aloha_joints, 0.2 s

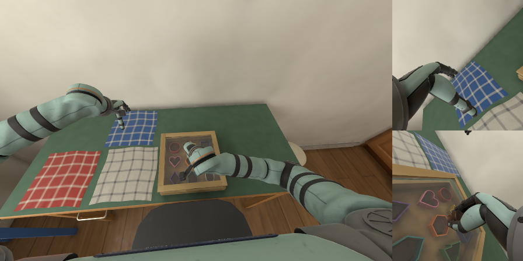R joints 36 25 -62 122 38 -109 92, 363 -6 887, 10 -3 -99, 93 35 8, 11, tips 13 25 104, 17 49 105, 4 49 105. L joints 49 67 -45 116 73 -87 84, 501 252 998, 0 0 -100, -100 0 0, 81, tips 13 10 103, 18 -89 104, 3 -90 105. Torso joints 303. Base. Head -5 50. Camera 104 -6 1422, 59 -6 -81, -9 -100 1
[0.858, 1.168, -0.792, 2.022, 1.273, -1.515, 1.463, 1.00, 0.013, 0.010, 0.103, 0.018, -0.089, 0.104, 0.003, -0.090, 0.105, 0.622, 0.432, -1.090, 2.137, 0.667, -1.908, 1.605, 0.14, 0.013, 0.025, 0.104, 0.017, 0.049, 0.105, 0.004, 0.049, 0.105, 0.303, 0.000, 0.000, 0.000, -0.088, 0.872]

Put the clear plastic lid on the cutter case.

[0.858, 1.168, -0.792, 2.023, 1.273, -1.515, 1.463, 1.00, 0.013, 0.010, 0.103, 0.018, -0.089, 0.104, 0.003, -0.090, 0.105, 0.619, 0.422, -1.087, 2.132, 0.672, -1.930, 1.611, 0.00, 0.014, 0.045, 0.098, 0.017, 0.035, 0.100, 0.004, 0.040, 0.101, 0.303, 0.000, 0.000, 0.000, -0.088, 0.871]
